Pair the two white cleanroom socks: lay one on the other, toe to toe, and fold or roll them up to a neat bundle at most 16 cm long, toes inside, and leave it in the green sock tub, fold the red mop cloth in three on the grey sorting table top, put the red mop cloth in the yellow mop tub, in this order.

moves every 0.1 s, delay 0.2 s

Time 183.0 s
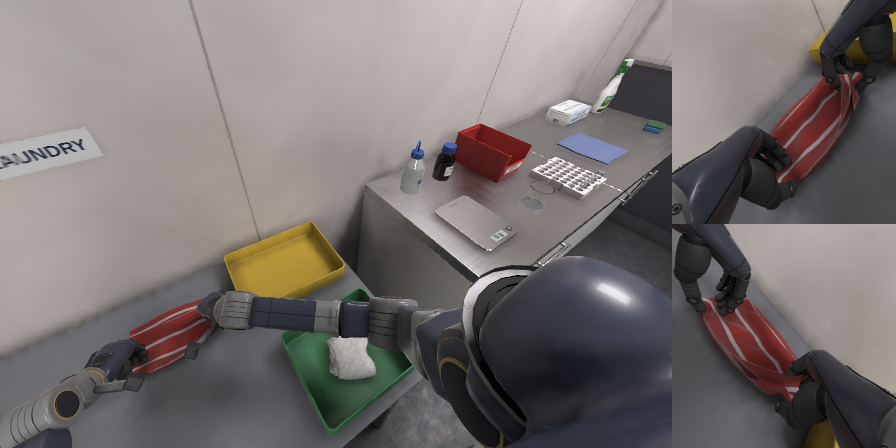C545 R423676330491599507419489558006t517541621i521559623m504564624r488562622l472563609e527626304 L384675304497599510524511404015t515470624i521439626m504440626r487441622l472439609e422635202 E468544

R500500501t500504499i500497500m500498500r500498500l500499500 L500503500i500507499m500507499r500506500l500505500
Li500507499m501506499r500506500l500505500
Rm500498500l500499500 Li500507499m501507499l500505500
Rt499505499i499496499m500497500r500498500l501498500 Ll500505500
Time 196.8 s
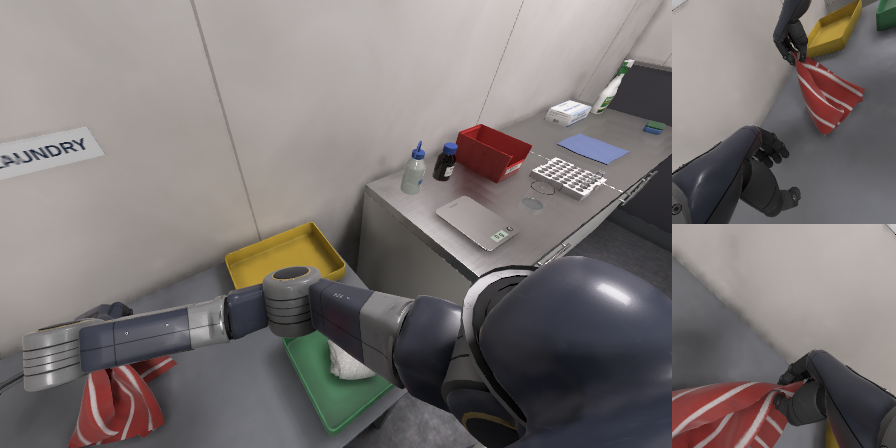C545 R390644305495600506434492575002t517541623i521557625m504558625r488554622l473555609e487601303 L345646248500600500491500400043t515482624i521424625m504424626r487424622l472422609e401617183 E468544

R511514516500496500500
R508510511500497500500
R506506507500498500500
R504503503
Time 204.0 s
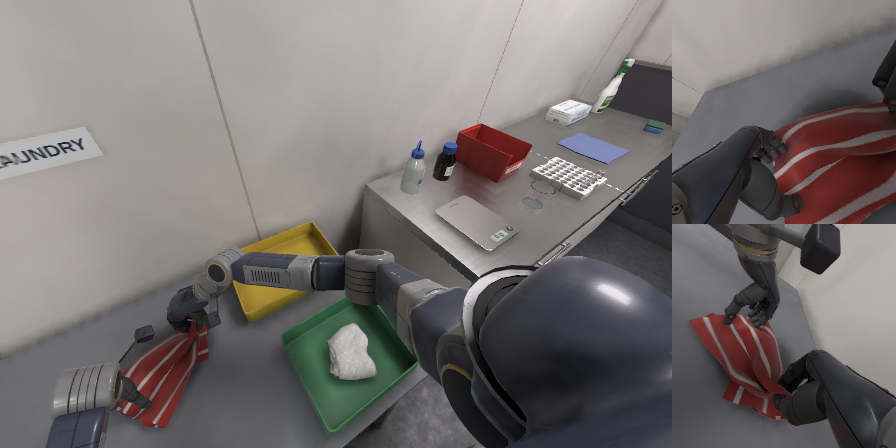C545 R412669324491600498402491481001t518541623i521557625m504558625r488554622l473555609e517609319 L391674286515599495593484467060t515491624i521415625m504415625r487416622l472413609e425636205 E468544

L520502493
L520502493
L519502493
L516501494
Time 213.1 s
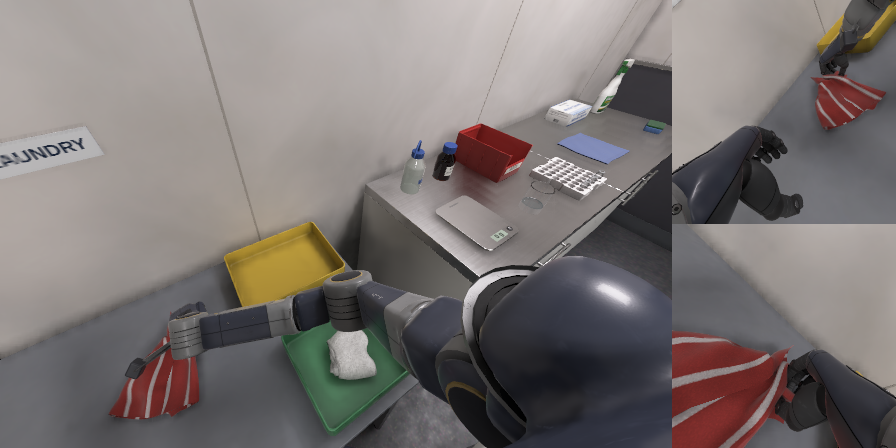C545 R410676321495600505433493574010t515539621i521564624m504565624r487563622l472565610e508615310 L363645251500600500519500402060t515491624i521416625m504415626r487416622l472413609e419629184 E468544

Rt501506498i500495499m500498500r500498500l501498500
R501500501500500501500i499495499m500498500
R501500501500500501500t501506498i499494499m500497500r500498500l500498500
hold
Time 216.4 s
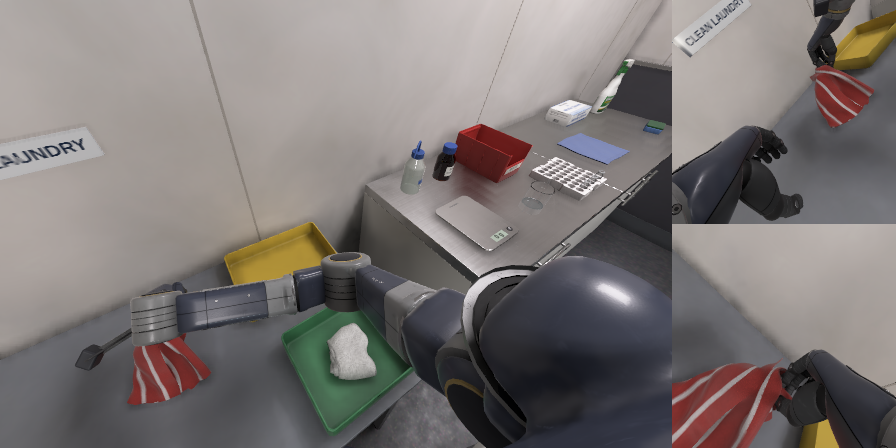C545 R409643315494600507434491574003t514541623i521558625m504559625r488554622l473556610e504605316 L368638244496598518518518403060t515491624i521416625m504415626r487416622l472413609e432636192 E468544

R501453484e483479502 L516481492505500501500e506503511
R501453484e482478501 L516481492505500501500e505502508
R502453484e482477499 L515482492506500501500e504502506
R502453484e481476498 L515483492506500501500e503502506
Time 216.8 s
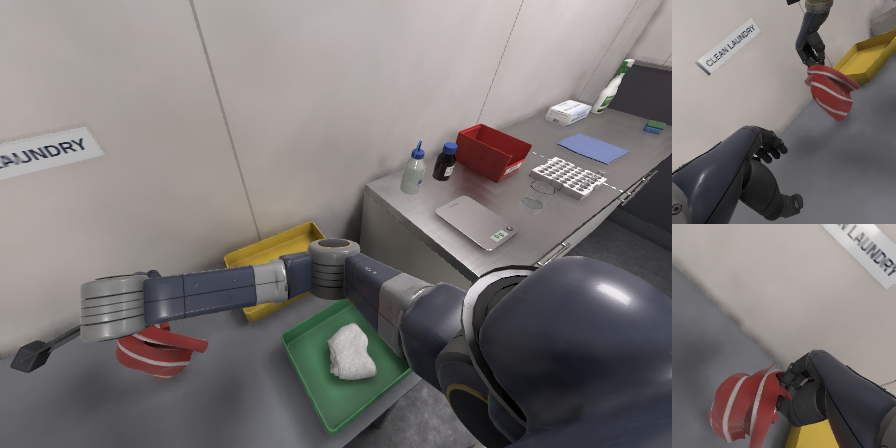C545 R409622308494600507434491574003t514541623i521558625m504559625r488554622l473556610e497596317 L374630241494596526518527405060t515491624i521416625m504415626r487416622l472413609e435638196 E468544

R501455484e482476496 L515483493505500501500e502501505
R501461487e484478496 L513485494505500500500e501500503
R501473491 L509489495
R502484494 L506494497502500500500
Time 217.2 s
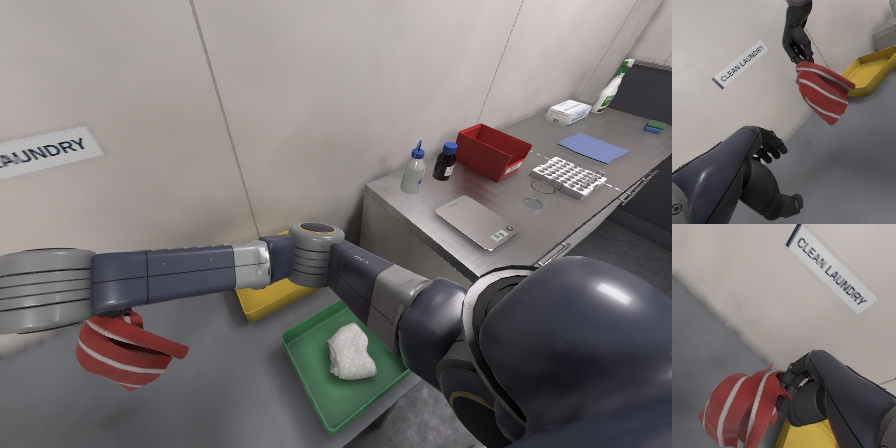C545 R409602302494600507433491574003t514541623i521558625m504559625r488554622l473556610e490586316 L379622238493594534518535408060t515491624i521416625m504415626r487416622l472413609e437638199 E468544

R502493498 L503497499
hold
hold
hold
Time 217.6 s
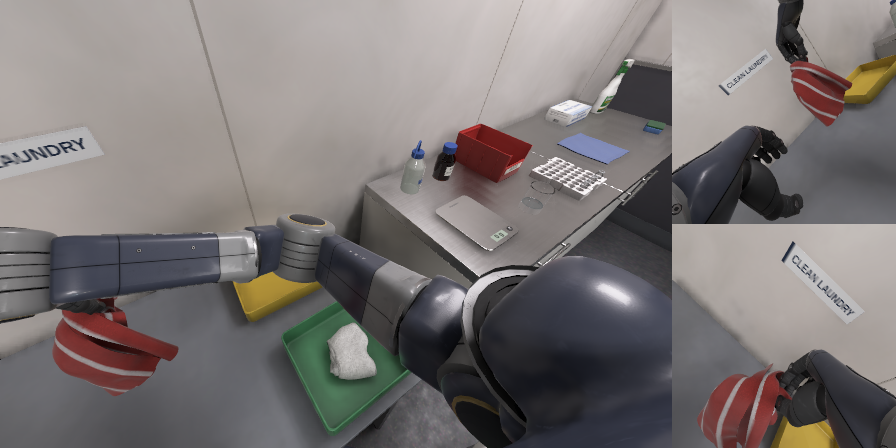C545 R409597300494600507433491574003t514541623i521558625m504559625r488554622l473556610e488584315 L381620237493593537518538409060t515491624i521416625m504415626r487416622l472413609e437638199 E468544

hold
hold
hold
hold
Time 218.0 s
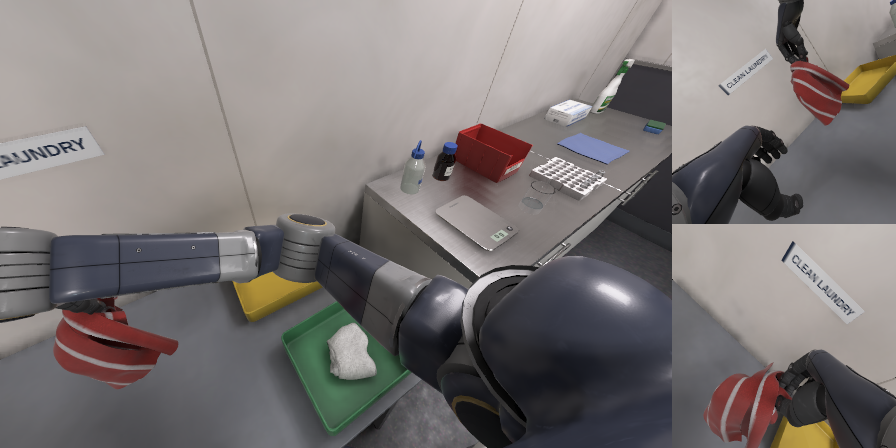C545 R409597300494600507433491574003t514541623i521558625m504559625r488554622l473556610e488584315 L381620237493593537518538409060t515491624i521416625m504415626r487416622l472413609e437638199 E468544

hold
hold
hold
hold
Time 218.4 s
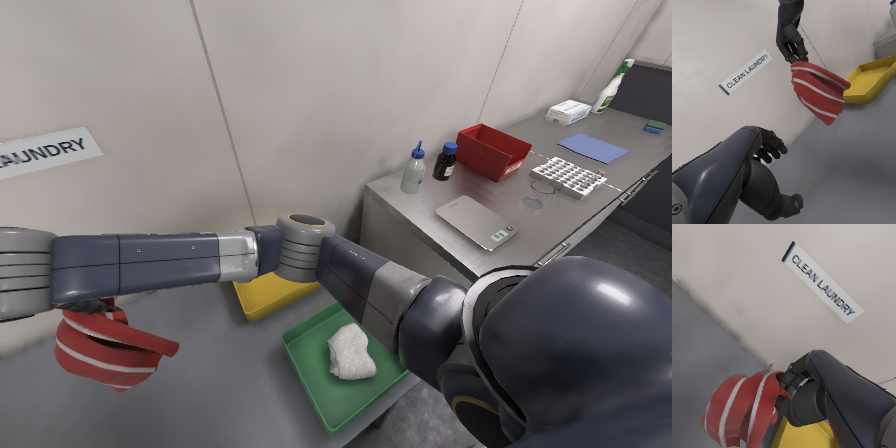C545 R409597300494600507433491574003t514541623i521558625m504559625r488554622l473556610e488584315 L381620237493593537518537409060t515491624i521416625m504415626r487416622l472413609e437638199 E468544

hold
hold
hold
hold
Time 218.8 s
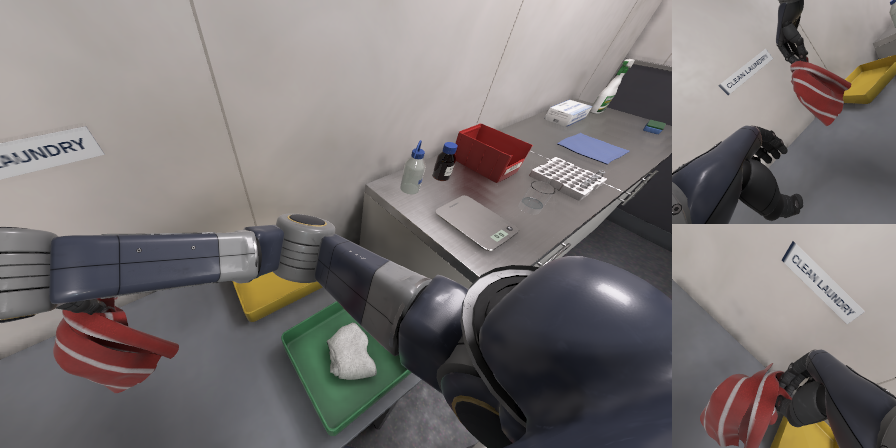C545 R409597300494600507433491574003t514541623i521558625m504559625r488554622l473556610e488584315 L381620237493593537518537409060t515491624i521416625m504415626r487416622l472413609e437638199 E468544

hold
hold
hold
hold
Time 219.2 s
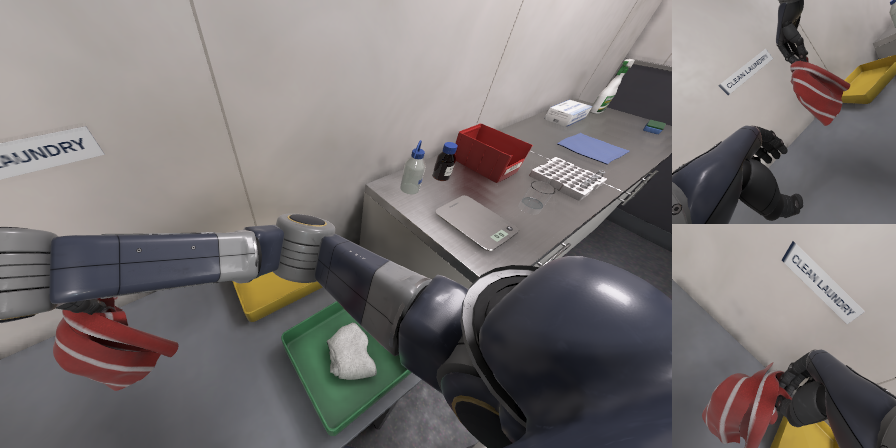C545 R409597300494600507433491574003t514541623i521558625m504559625r488554622l473556610e488584315 L381620237493593537518537409060t515491624i521416625m504415626r487416622l472413609e437638199 E468544

hold
hold
hold
hold
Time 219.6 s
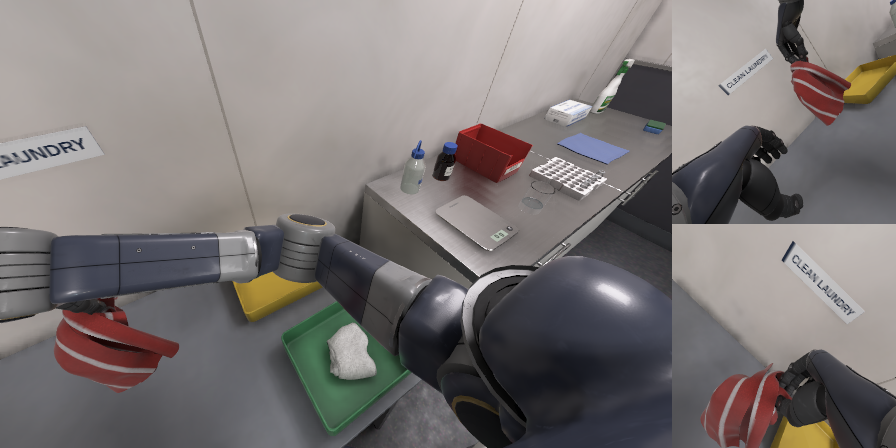C545 R409597300494600507433491574003t514541623i521558625m504559625r488554622l473556610e488584315 L381620237493593537518537409060t515491624i521416625m504415626r487416622l472413609e437638199 E468544

hold
hold
hold
hold
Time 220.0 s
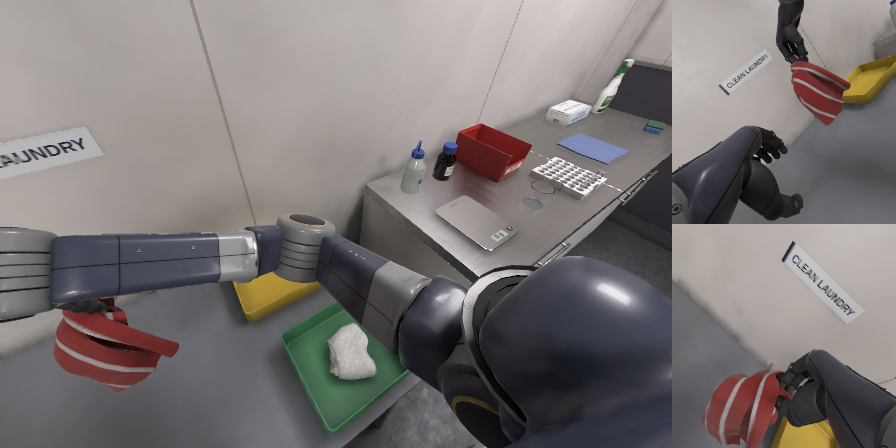C545 R409597300494600507433491574003t514541623i521558625m504559625r488554622l473556610e488584315 L381620237493593537518537409060t515491624i521416625m504415626r487416622l472413609e437638199 E468544

hold
hold
hold
hold
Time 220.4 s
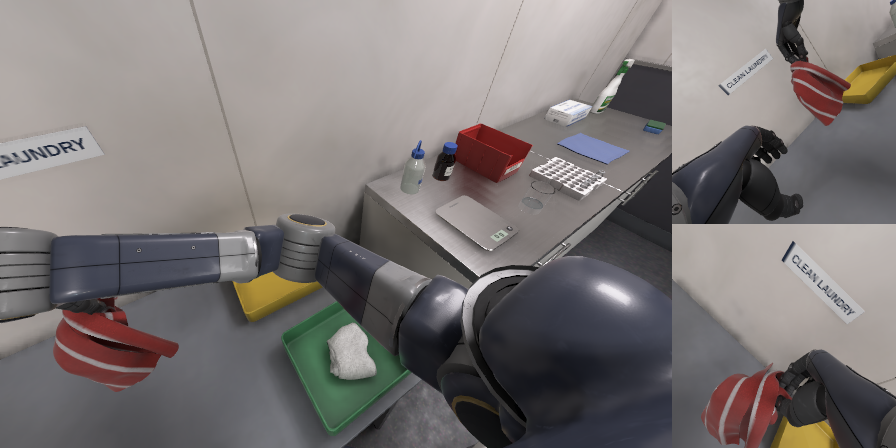C545 R409597300494600507433491574003t514541623i521558625m504559625r488554622l473556610e488584315 L381620237493593537518537409060t515491624i521416625m504415626r487416622l472413609e437638199 E468544

hold
hold
hold
R499504497 L497503500499501500500
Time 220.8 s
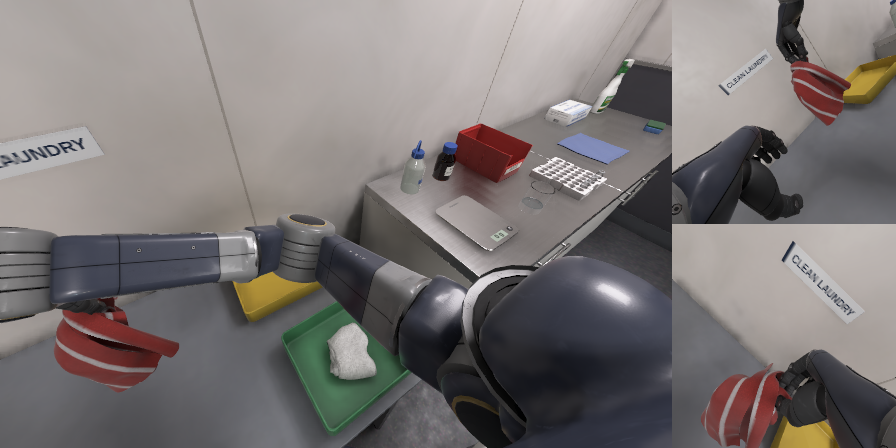C545 R409597300494600507433491574003t514541623i521558625m504559625r488554622l473556610e488584315 L381620237493593537518537409060t515491624i521416625m504415626r487416622l472413609e437638199 E468544

R496511493 L492507502497501500500
R491520488 L484513503494502499500
R487528484 L476518504491503499500
R485533482 L472521505490503499500
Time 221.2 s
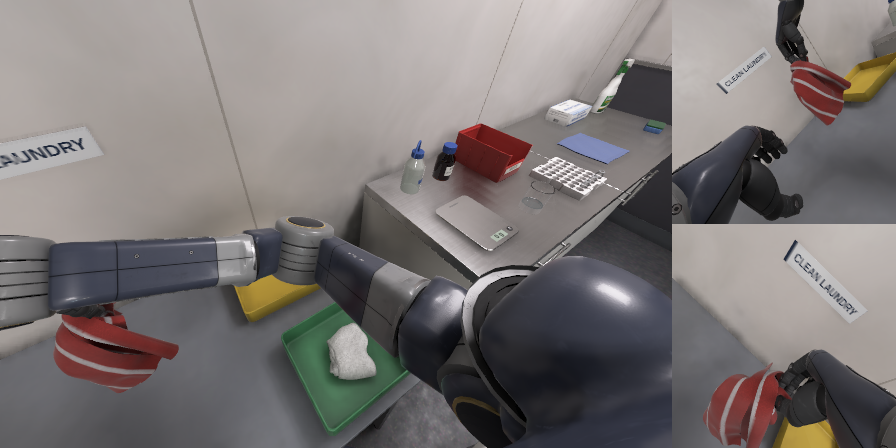C545 R408599299494600507433491574003t514541623i521558625m504559625r488554622l473556610e487585314 L379622237494593535517536408060t515491624i521416625m504415626r487416622l472413609e436638198 E468544

R485534481e493511486 L471522506490503499500
R485534481e493509486 L471522506490503499500
R485534482 L472522505491503499500
R487532486 L476519505492503500500
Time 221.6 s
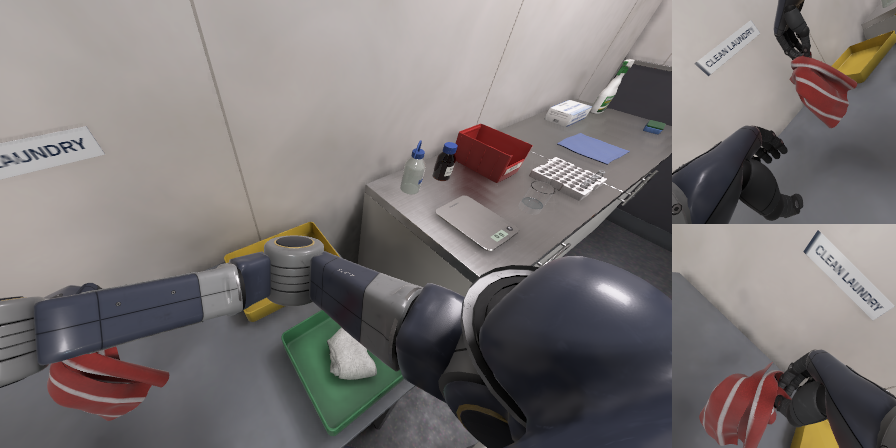C545 R401613291495600507434492574003t514541623i521558625m504559625r488554622l473556610e484590309 L367631239497598522513522403060t515491624i521416625m504415626r487416622l472413609e427635195 E468544

R490531492500499501500 L480515504493502500500
R494527503 L488509502495501500500
R498524512500499501500 L495504501
R500522518500498500500
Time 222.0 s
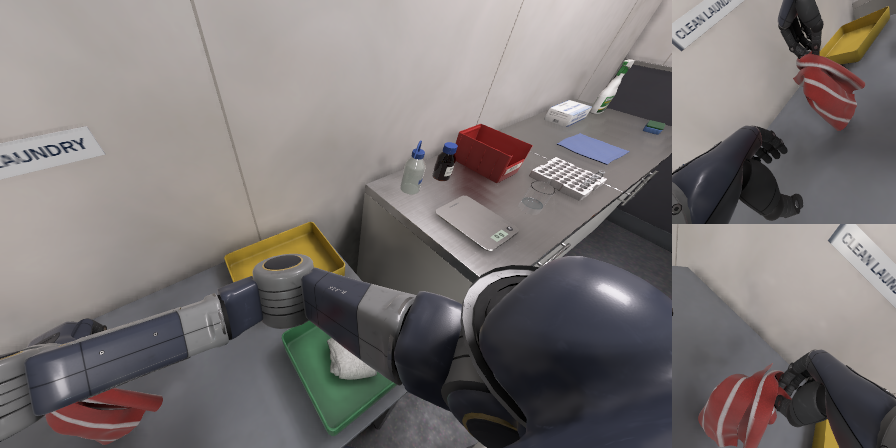C545 R394629286495600507433491574003t514541623i521558625m504559625r488554622l473556610e483596303 L356641241500600508509508401060t515491624i521416625m504415626r487416622l472413609e417631193 E468544

R501522520500498500500e510506508 L502499500
R502522520500498501500
R504521519500498501500
R507520518500497500500
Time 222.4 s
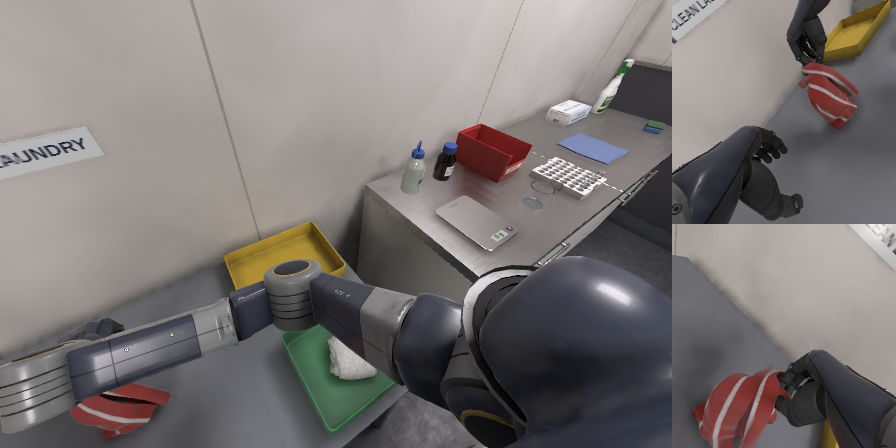C545 R394638293495600507431491572003t514541623i521558625m504559625r488554622l473556610e486599304 L355642242500600507509507401060t515491624i521416625m504415626r487416622l472413609e417631193 E468544

R509520518500497500500
R509520517500497501500
R509519517500497501500
R510519516500496500500
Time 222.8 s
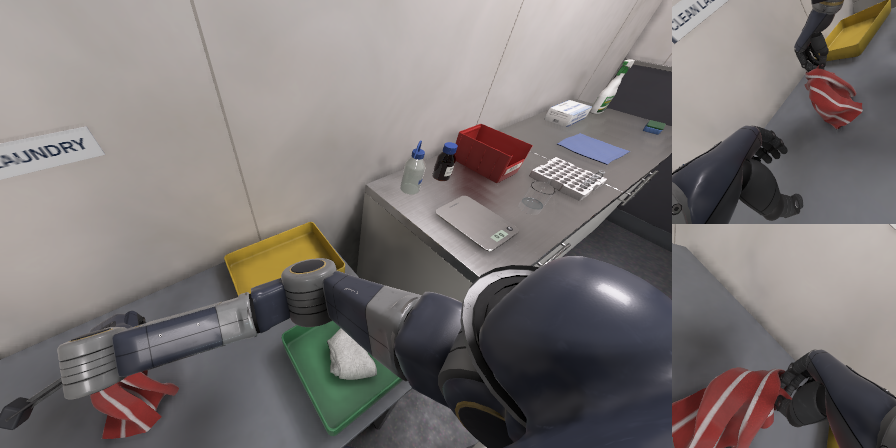C545 R396649302494600506428491569003t514541623i521558625m504559625r488554622l473556610e494605308 L355642241500600507509507401060t515491624i521416625m504415626r487416622l472413609e417631193 E468544

R511519516500496500500
R513518514500497500500e515506507
R514517512500498500500
R515516511500498500500
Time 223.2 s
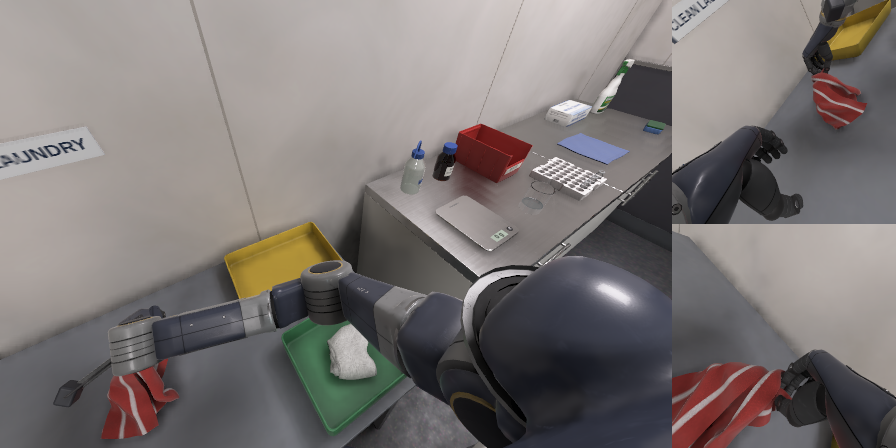C545 R400657308493600506425491565003t514541623i521558625m504559625r488554622l473556610e499608310 L355642241500600507509507401060t515491624i521416625m504415626r487416622l472413609e417631193 E468544

R515516510500497500500
R515516510500497501500
R516516510500498501500
R515515509500498500500
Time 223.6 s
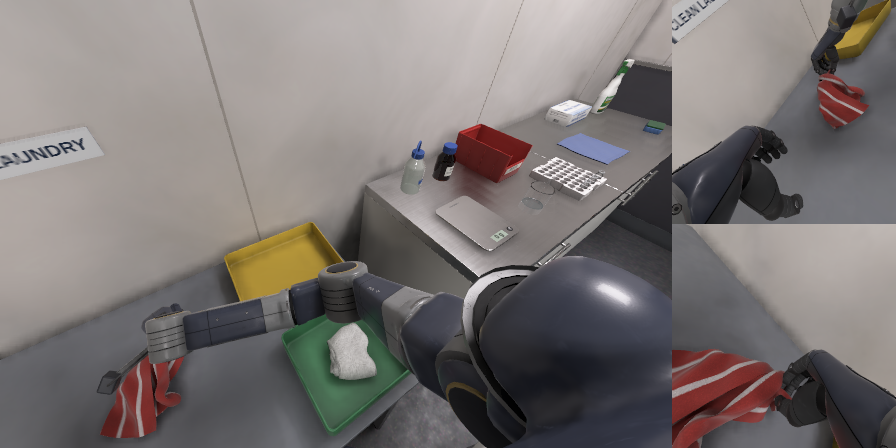C545 R405664313494600506422491563003t514541623i521558625m504559625r488554622l473556610e507611312 L355642241500600507509507401060t515491624i521416625m504415626r487416622l472413609e417631193 E468544

R514513507
R512511505
R510510504
R507507503e505501502
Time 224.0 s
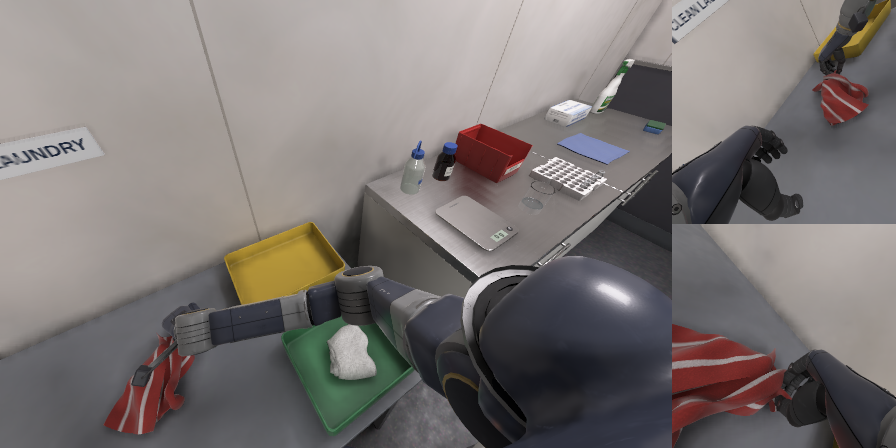C545 R412672317493600505421491560003t515541623i521558625m504559625r488554622l473556610e515616312 L354642241500600507509507401060t515491624i521416625m504415626r487416622l472413609e417631193 E468544

R505504502t502510497i499493498
R504501501t502508498i499494499
R503500500500499499500t501507498i499495499m501497499
R502499500t501503499i500496499m500498500r500502500l500502500
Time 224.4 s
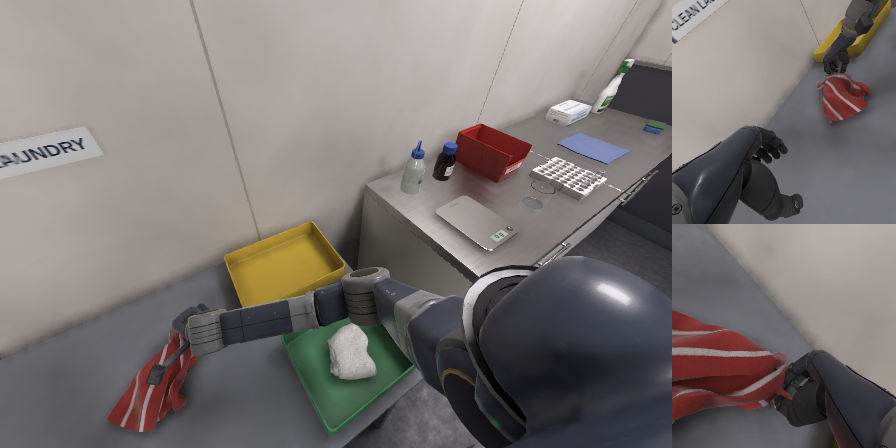C545 R414674318493600505421491560003t515541623i521558625m504559625r488554622l473556610e517616313 L354642241500600507509507401060t515491624i521416625m504415626r487416622l472413609e416631193 E468544

R501498500499500499500t501497500i500500499m500501500r500506500l500506500
Rt501489501i500505500m500506500r500508500l499510500
R502499500t500492501i500503500m500503500l500506500
R502499500500500499500t500487501i500509500m500508500r500509500l500509500
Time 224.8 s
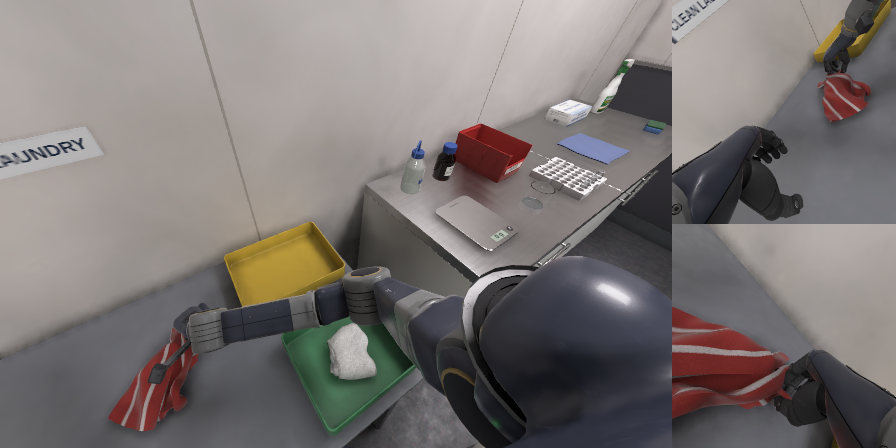C545 R415674318494600504420493560006t515538623i521559625m504559625r488557621l473559610e517616313 L354641241500600507509507401060t515491624i521416625m504415626r487416622l472413609e416631193 E468544

Rt500495500i500504500m500503500r500505500l500504500
R502498500t500492500i500508500m500508500r500509500l500509500
R502499500499500500500
hold
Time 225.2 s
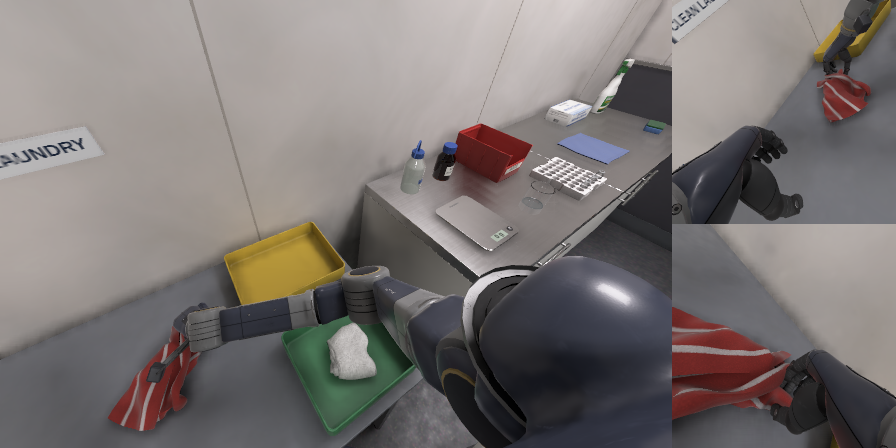C545 R415674318495600504420494560025t515526624i521566625m504566625r488566622l472568610e517616313 L354641241500600507509507401060t515491624i521416625m504415626r487416622l472413609e416631193 E468544

hold
hold
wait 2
R502496500i500501500m500501500r500501500
R503492501500500499500t500498500i500503500m500502500r500503500l500502500
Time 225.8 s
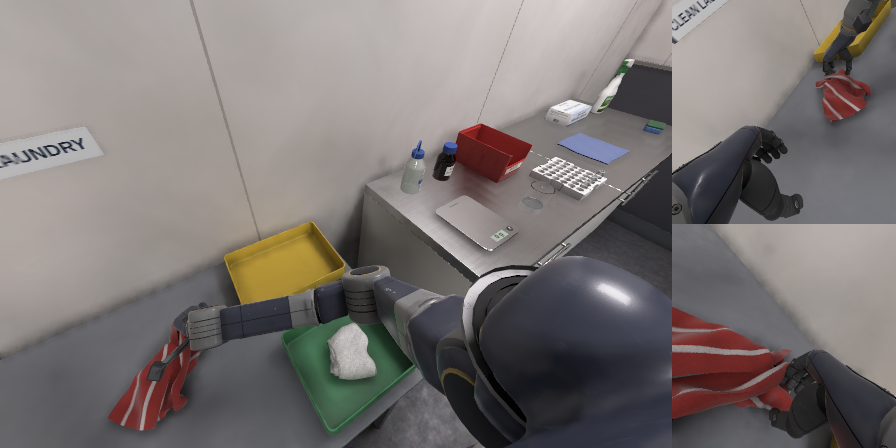C545 R415674318496600503420495560034t515522624i521571625m504571625r488572622l472574610e517616313 L354641241500600507509507401060t515491624i521416625m504415626r487416622l472413609e416631193 E468544

R504485502
R504480503499498499500t500497500m500502500l500502500
R502475504499494499500i500501500
R500472505499491499500e500484514
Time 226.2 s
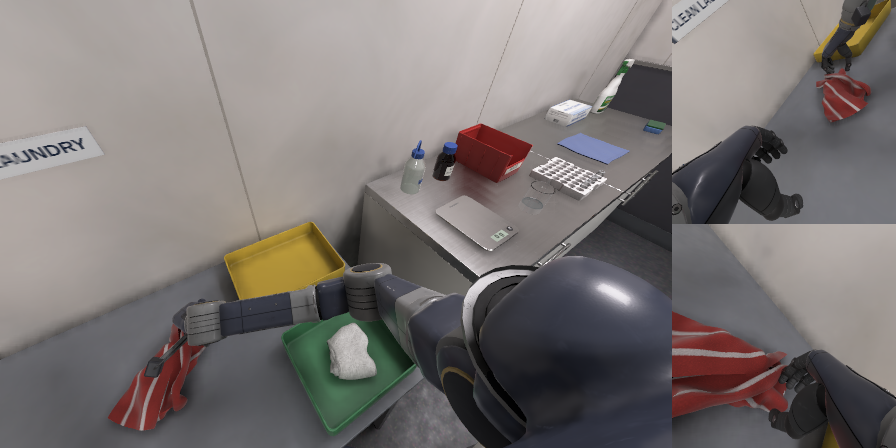C545 R416668319497600503419496559038t515520624i521574625m504573625r487574622l472576610e518614315 L354642241500600507509507401060t515491624i521416625m504415626r487416622l472413609e416631193 E468544

R497470505499488499500e499480516
R496472505500486499500
R497478503500489500500
R498486501499494500500
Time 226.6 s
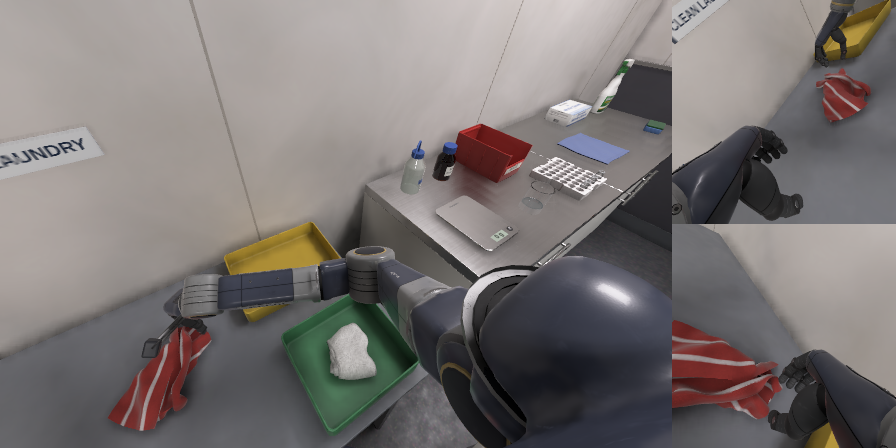C545 R415658321498600501412498547040t515519624i521574625m504574625r487575622l472576610e518609320 L354642241500600507509507401060t515491624i521416625m504415626r487416622l472413609e416631193 E468544

R500493501499497500500
R501498500500499500500
hold
hold
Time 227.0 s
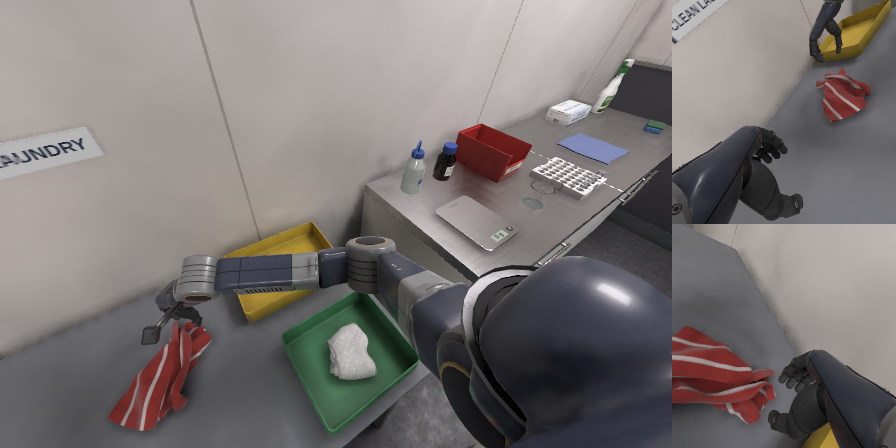C545 R414653322498600501408498539040t515519624i521574625m504574625r487575622l472576610e518605322 L354642241500600507509507401060t515491624i521416625m504415626r487416622l472413609e416631193 E468544

E502500
E519500
E548499
E579499
E599499
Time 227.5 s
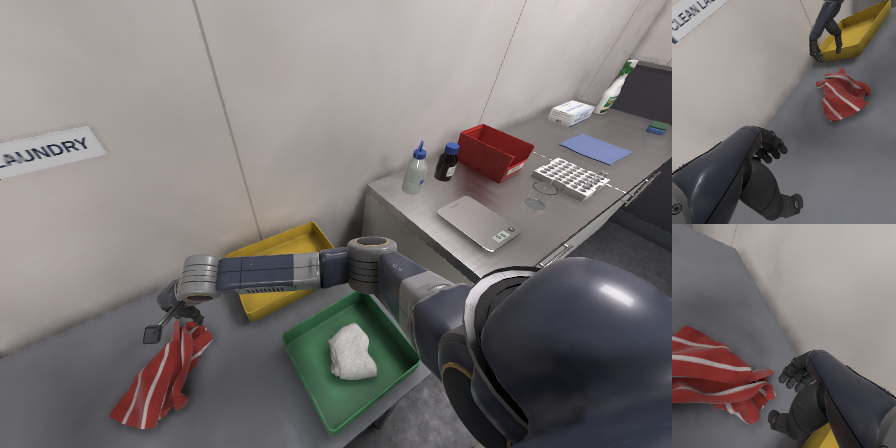C545 R416653323498600501409498541040t515519624i521574625m504574625r487575622l472576610e519605322 L355642244500600507507507401060t515491624i521416625m504415626r487416622l472413609e416631194 E469544

E601499
E581499
E549499
hold
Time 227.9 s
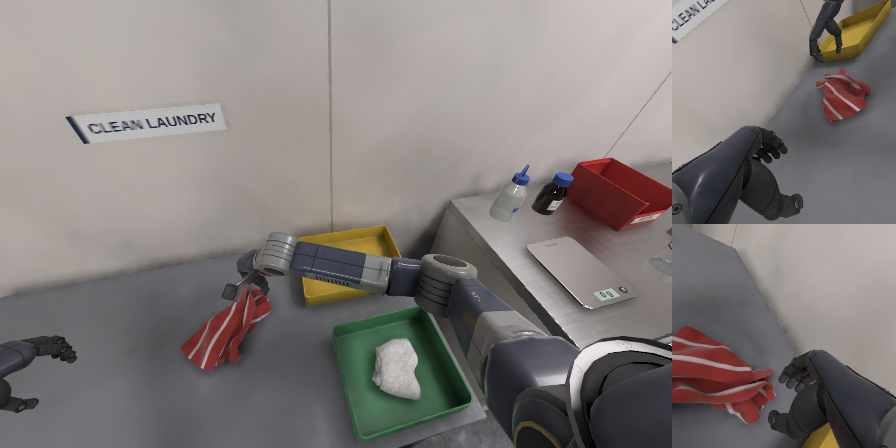C545 R463653349499600502434498575040t515519624i521574625m504574625r487575622l472576610e557605305 L375642301503600507466507406060t515491624i521416625m504415626r487416622l472413609e411631231 E493544

hold
hold
hold
R501499499
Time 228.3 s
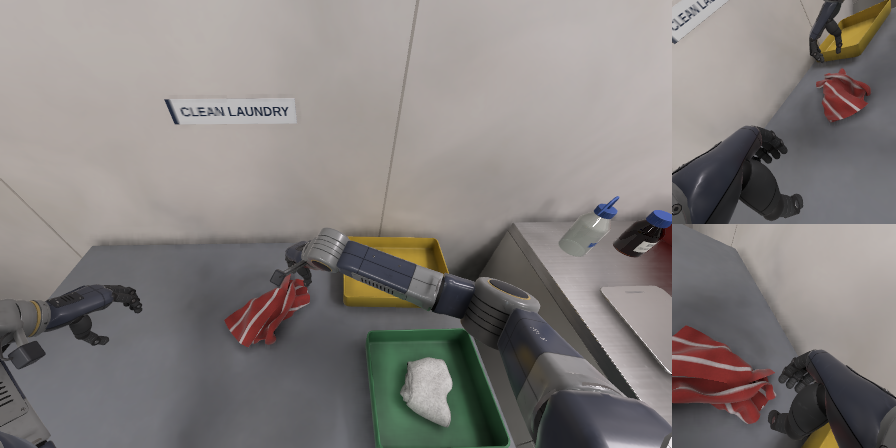C544 R478653352499600502443498582040t515519624i521574625m504574625r487575622l472576610e566605297 L385642315504600506455507411060t515491624i521416625m504415626r487416622l472413609e412631241 E500544

hold
R501499500500499500500r500501500l500501500 L503500499i500501500m500501499l501501500
R499500502501497501500 L510501499501500500500
R496501505502494502500t500499500i500501500m500501500r500501500l500502500 L520503500502498499500t500498500i500502500r500501500l500502500
R493503509503490503500 L534507501504496499500t500493500i500504500m500501500l500501500
R490503513504487504500t500498500i500502500m500502500r500502500 L545510502506496498500t500499500i500501500m500500501r500502500l500502500
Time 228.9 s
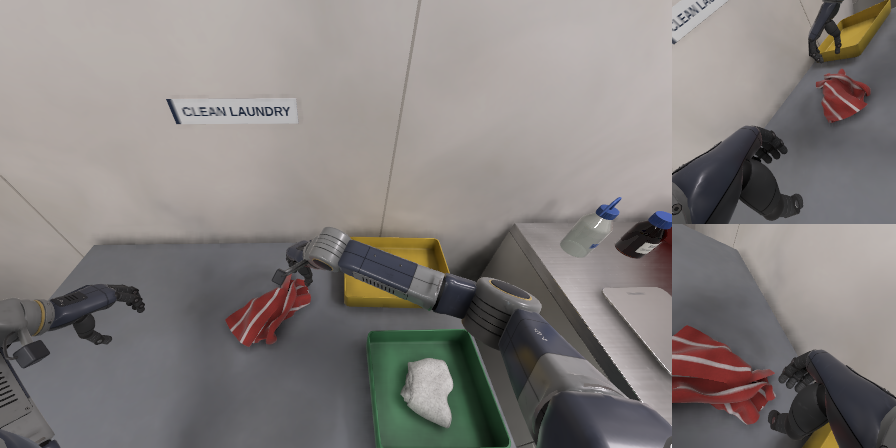C544 R478653352499600502441497581040t515519624i521574625m504574625r487575622l472577610e567605297 L387642315504600507455508411060t515491624i521416625m504416625r487416622l473414609e413632241 E500544

R489503514504485505500 L551510502506495497500t500495500i500503500m500502500
R489503515505484506500i500502500m500502500r500502500l500502500 L552511502506494497500t500501500i500500501m500500501r500503500l500502500
R489504515505485506500t501499500 L551512501506495498500t500495500i500503500m500501500r500502500
R489505514504486505500t501498500i500502500m500502500r500501500 L548513501506496498500t500501500i500501500r500502500l500502500
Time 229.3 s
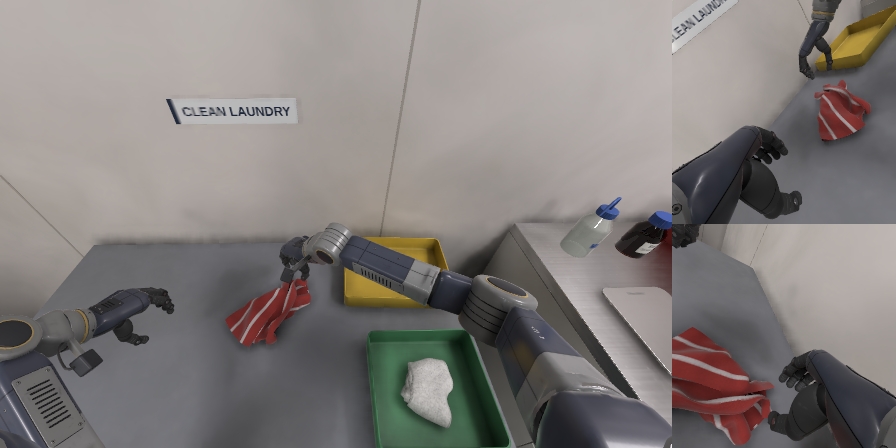C544 R473655358493600506428491568044t514518624i521576625m504576625r487577622l472578610e565604298 L404646317506599514461516409054t515487624i521419625m504417625r487417622l473416609e432638238 E500544

R491507512504488504500i500501500 L542515501506496498500t500496500i500503500m500502500l500501500
R492508510503489504500t500498500i500501500r500501500l500501500 L536517501505496498500t500501500i500501500m500504500r500502500l500502500e556490492
R493509509502490504500r500501500 L532519500504497499500t500496500i500502500m500501500l500501500
R493510509502491503500i500501500m500501500r500502500l500501500 L530519500504497499500t500501500i500501500m500501500r500501500l500499500
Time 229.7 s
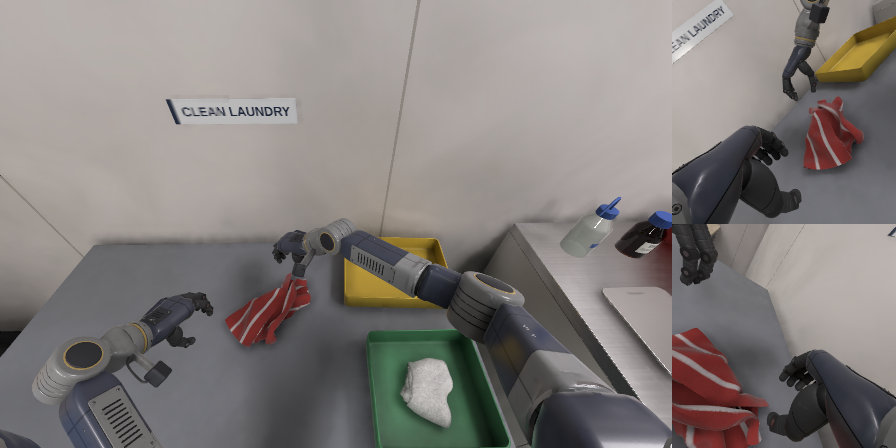C544 R468657365484598510416481551047t515516624i521578625m504578625r487578622l472580610e559604299 L424652318508597524469525408051t515485624i521421625m504418625r487419622l473418609e458639232 E500544

R494510508502492502500r500501500 L529518500504498499500t500498500i500501500m500501500r500501500l500501500
R494508506502492502500 L525516500504498499500t500501500m500503500r500501500
R496505504501494502500 L518512500503498499500
R498503502501497501500 L510507499r500501500
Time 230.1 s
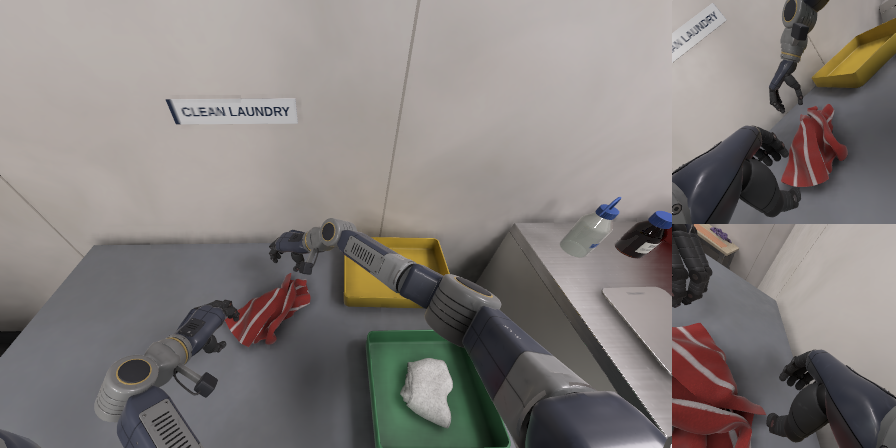C544 R465662370478597509410476537049t515515624i521579625m504579625r487579622l472581610e547605299 L439661318509595531474532409047t515483624i521423625m504420625r487421622l473419609e481630227 E500544

L505502499
hold
hold
hold
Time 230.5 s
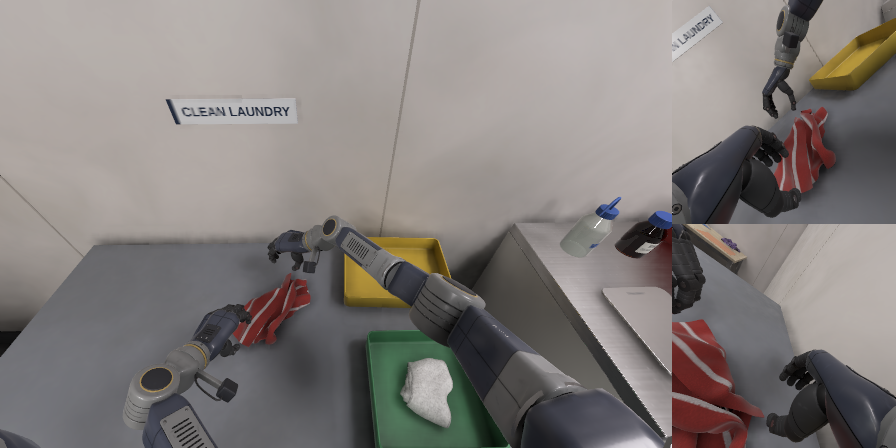C544 R463664371476597509409474533049t515515624i521579625m504579625r487579622l472581610e545604299 L443664318509594533475534409046t515484624i521423625m504422625r487422622l473420609e484629226 E500544

R500499499
hold
L499500500
hold
hold
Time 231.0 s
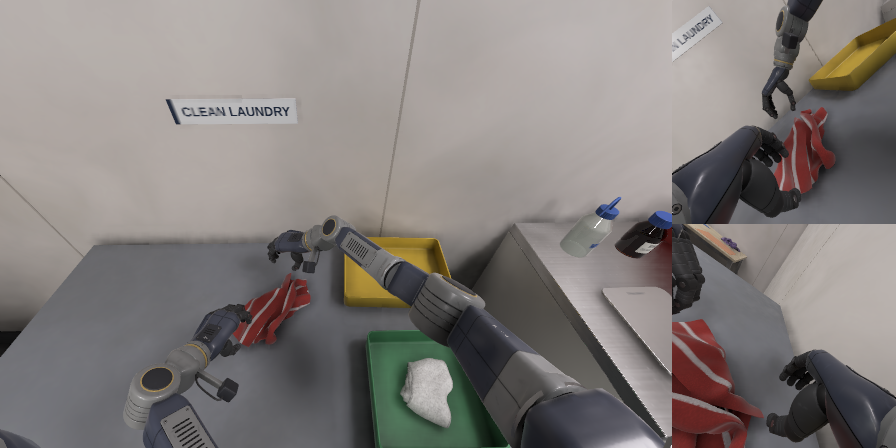C544 R463664371476597509409474533049t515515624i521579625m504579625r487579622l472581610e544604299 L443664318509594533475534409046t515484624i521423625m504422625r487422622l473420609e484629226 E500544

hold
R501503498 L500503499i500499500
R501508498 L500506499t500502500i500498500m500498500r500498500l500499500
R501513498 L500511500
R500516499 L500515500m500499500
